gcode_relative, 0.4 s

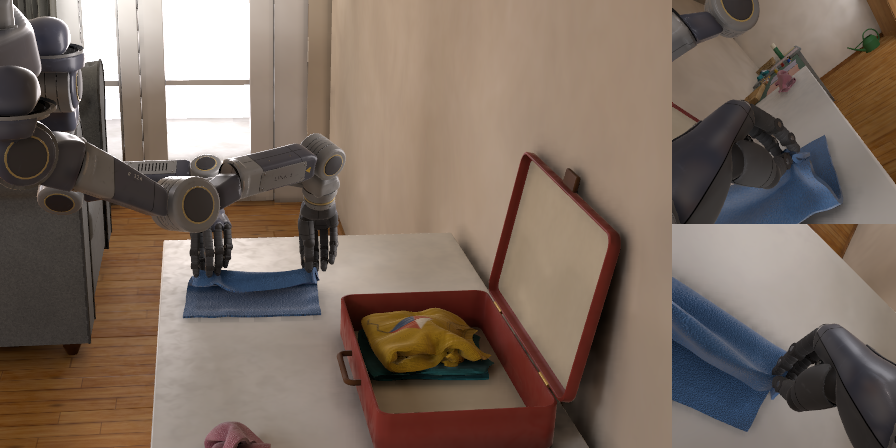R 555 124 69, -1 -32 -95, 3 95 -32, 0, tips 17 46 122, 22 58 126, 4 53 124, -12 49 121, -27 51 110. L 351 135 62, 0 -49 -87, 0 87 -49, 0, tips 13 -46 121, 27 -53 125, 3 -58 126, -13 -52 122, -27 -52 109. Base. Camera 349 -1740 858, 13 93 -35, 99 -13 2

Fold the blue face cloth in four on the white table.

T1 G91 G1 X0.1 Y-18.2 Z-20.7 A-6.2 B0.2 C-0.1 S0.0
T2 G91 G1 X-0.3 Y-17.4 Z-17.3 A-8.4 B0.1 C-0.1 S0.0
